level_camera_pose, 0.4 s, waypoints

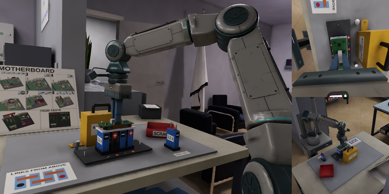R -92 158 668, 1 100 0, -59 0 81, 12. Base. Camera 289, 1 12 99, 100 -6 0
R477540417501600500441500581012 B500500500

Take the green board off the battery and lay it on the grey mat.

R477539417501600500441500581009
